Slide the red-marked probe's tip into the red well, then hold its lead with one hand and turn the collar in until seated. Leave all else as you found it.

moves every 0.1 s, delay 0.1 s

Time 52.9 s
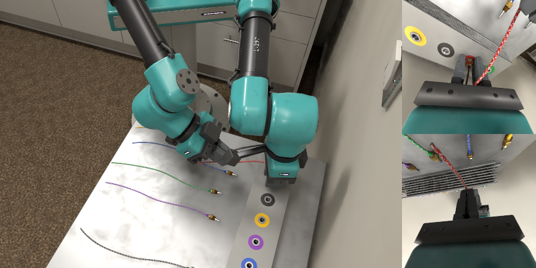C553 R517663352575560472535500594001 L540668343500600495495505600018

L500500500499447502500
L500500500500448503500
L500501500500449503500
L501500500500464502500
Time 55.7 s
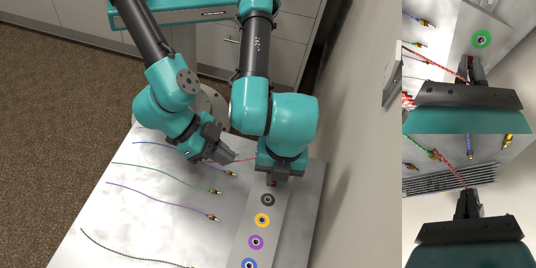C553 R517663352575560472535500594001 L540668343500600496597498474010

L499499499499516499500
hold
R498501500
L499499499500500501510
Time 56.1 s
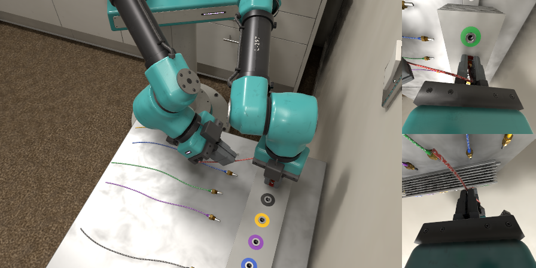C553 R517663352575560472535500594001 L540668343501600495588497453010

L499499499500500501508
hold
hold
L501500500
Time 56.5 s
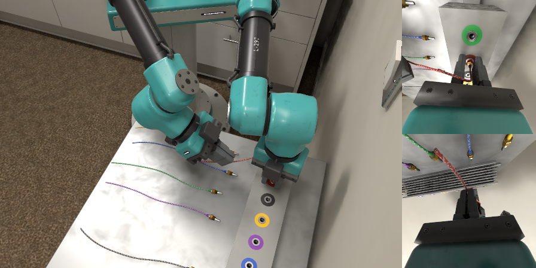C553 R516663352575560472535500594001 L539668343500600495588497452018

R500500500 L501500500500485501500
L500500500500463502500
L500500500500451502500
R501500500 L500500500500449503500
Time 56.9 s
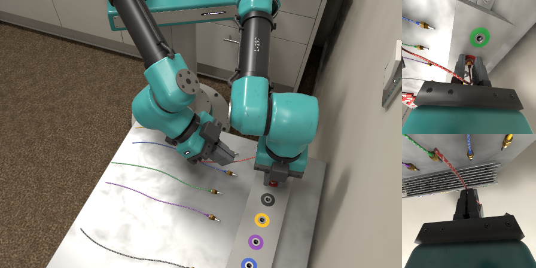C553 R517663352575560472535500594001 L540668343500600495597499477018

L500500500499448503500
L500500500499448502500
L500500500500448503500
L500501500500448503500
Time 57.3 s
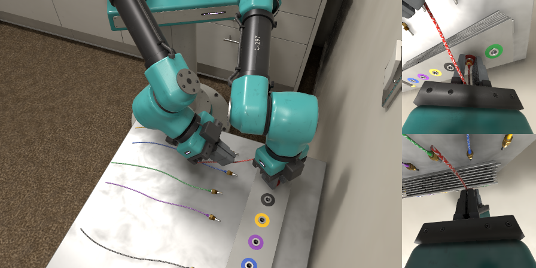C553 R517663352575560472535500594001 L540668343501600494580503560018

L500500500500447503500
L499500500500448503500
L500501500500449503500
L500500500500448503500
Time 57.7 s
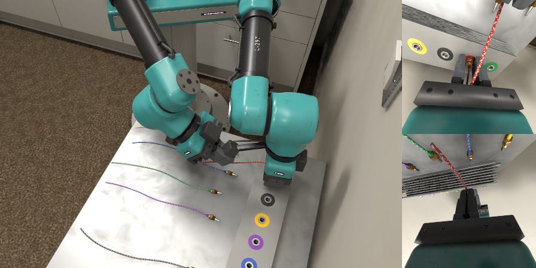C553 R517663352575560472535500594001 L540668343500600495524505597018

L500500500500448503500
L500500500500448502500
L500500500500447502500
L500500500500449503500
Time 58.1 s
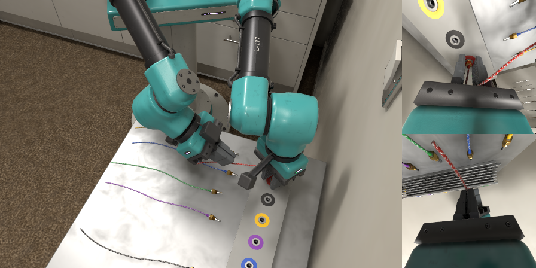C553 R517663352575560472535500594001 L540668343500600495448504585018

L500500500500464502500
L501500500500484501500
hold
L500499499500500500482
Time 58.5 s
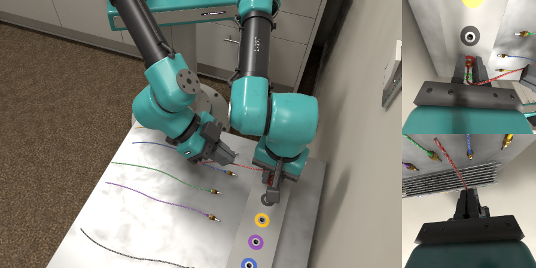C553 R517663352575560472535500594001 L540668343500600495412502547018

hold
L500500500
hold
L500500501500501500500
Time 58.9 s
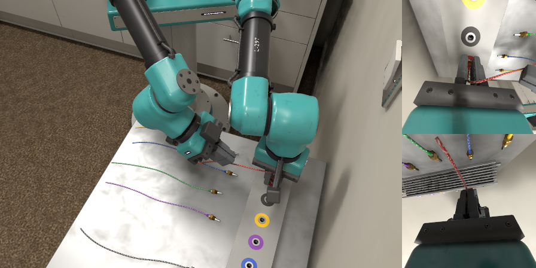C553 R517663352575560472535500594001 L540668343500600495412503547010

L500500501500516499500
L500500501500537498500
L500500501500549497500
L500500501501552497500
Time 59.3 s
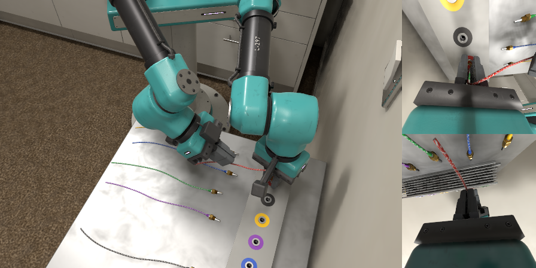C553 R517663352575560472535500594001 L540668343500600494434504575010

L500500500501553497500
L501500500500553497500
L501500500499553497500
L501500500499553497500
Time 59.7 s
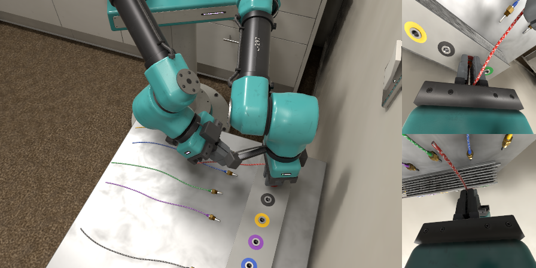C553 R517663352575560472535500594001 L540668343500600495496505600010

L501500499500551497500
L501500499500551496500
L501500499499553497500
L501500498499553497500
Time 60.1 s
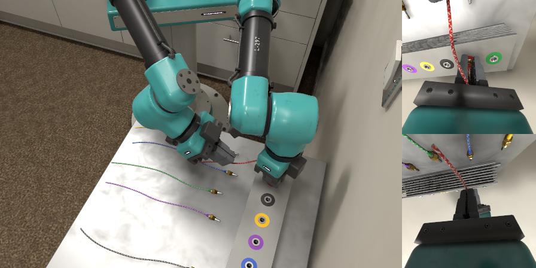C553 R517663352575560472535500594001 L540668344500600495575503566010

L500500498499552497500
L500500498499553497500
L500500498499553497500
L500500498500551497510
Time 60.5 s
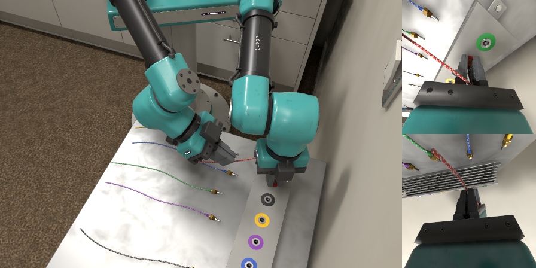C553 R517663352575560472535500594001 L540668344500600495600500494010

L500500498500537498508
hold
L500499500499488501500
R500500500 L500500500499464502500
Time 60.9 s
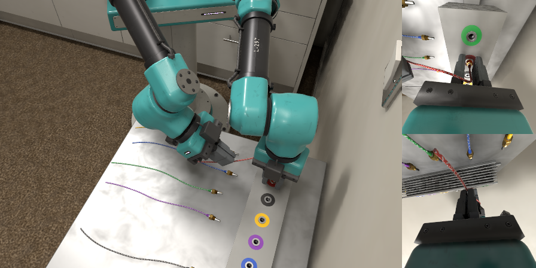C553 R517663352575560472535500594001 L540668343500600495589498455018

L500499500500451502500
L500501500500448503500
L500500500500448503500
L501500500500448503500
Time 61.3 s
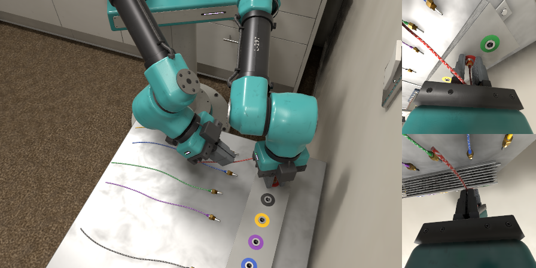C553 R517663352575560472535500594001 L540668343500600495597501525018

L499501500500447503500
L500500500500449503500
L500500500500448503500
L500500500500448502500
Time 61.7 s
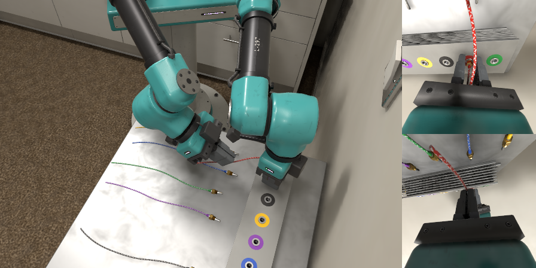C553 R517663352575560472535500594001 L540668343500600495551504586018

L500500500500448502500
L500500500499448503500
L500500500499448503500
L500499500500449503500
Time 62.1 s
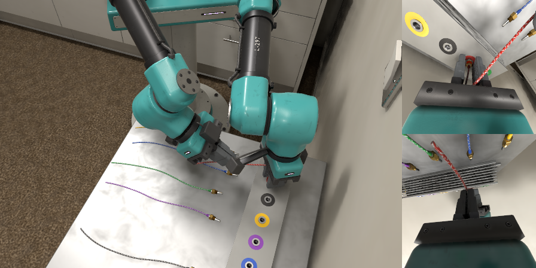C553 R517663352575560472535500594001 L540668343500600495484505599018

L500501500500448503500
L500500500500449503500
L500500500500463502500
L500500500500484501500
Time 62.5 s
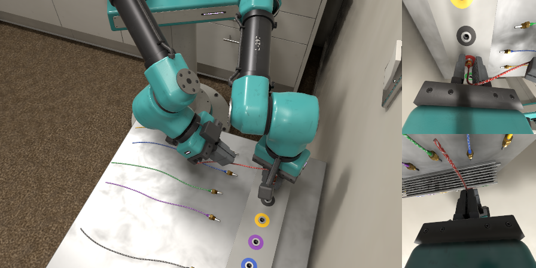C553 R517663352575560472535500594001 L540668343500600495415503553018

hold
L500500500500500500482
hold
hold
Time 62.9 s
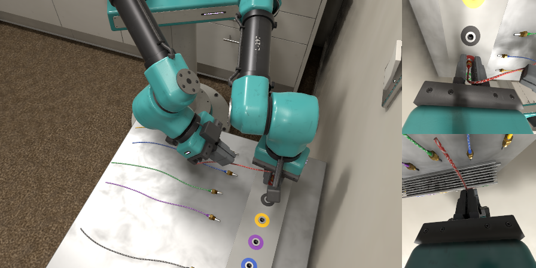C553 R517663352575560472535500594001 L540668343500600495412503547014

hold
hold
L500500500500516499500
L500500500500537498500
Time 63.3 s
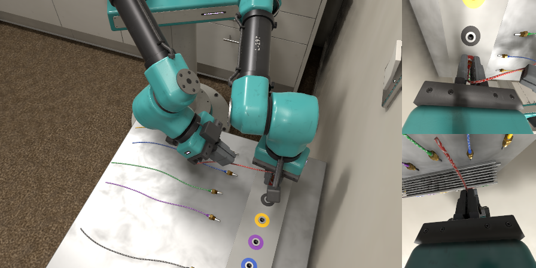C553 R517663352575560472535500594001 L540668343500600494412503548010

L500500500500548497500
L500500500500551497500
L500500500500552497500
L500500500500553497500
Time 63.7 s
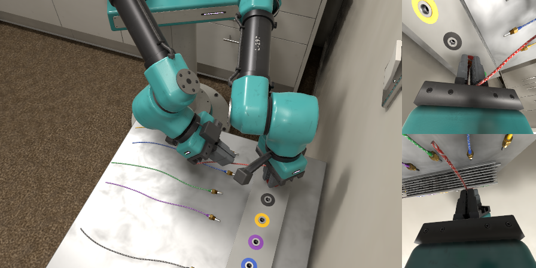C553 R517663352575560472535500594001 L540668343500600495468505595010

L500500500500552497500
L500500499500553497500
L500500499500553497500
L500500499500552497500
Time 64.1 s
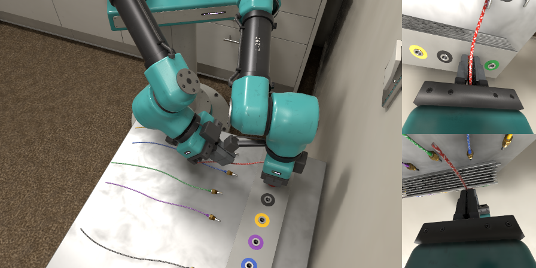C553 R517663352575560472535500594001 L540668343500600495544504589010

L500500499499552497500
L500500499499552497500
L500500499500552497500
L500500499500552497500
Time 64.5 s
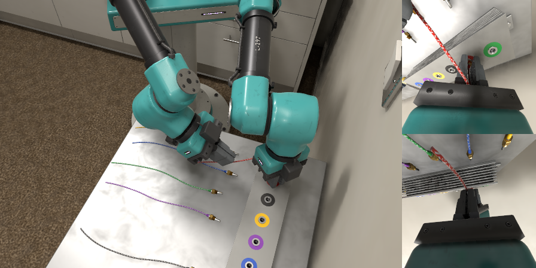C553 R517663352575560472535500594001 L540668343500600495595501532010

L500500499499552497500
L500500499499551498500
L499499499500536498500
L499499499500516499500
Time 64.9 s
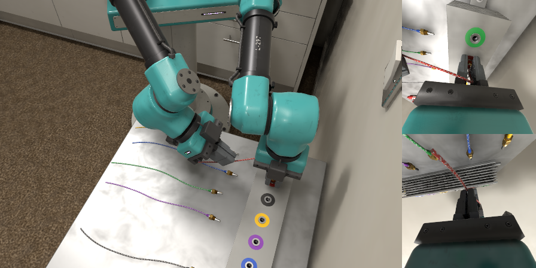C553 R517663352575560472535500594001 L540668343500600495591498459010

hold
hold
hold
L499499499500500501510
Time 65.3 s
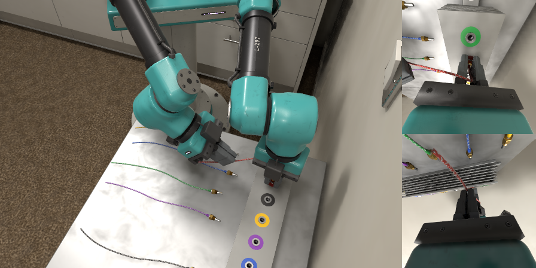C553 R517663352575560472535500594001 L540668343501600495588497453010

L499499499500500501508
hold
hold
R500500500 L501500500499496500500
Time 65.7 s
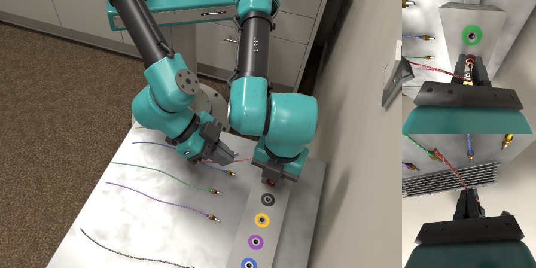C553 R517663352575560472535500594001 L539668343500600495588498452018

L501500500499478501500
L500500500500459502500
R500500500 L499501500500450503500
L500500500500449503500
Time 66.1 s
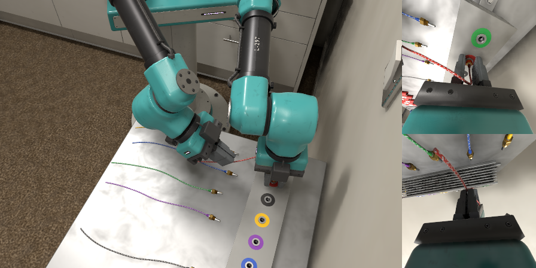C553 R517663352575560472535500594001 L540668343501600495600499492018

L501499500500447503500
L500501500500448503500
L500500500500448503500
L500500500500448503500
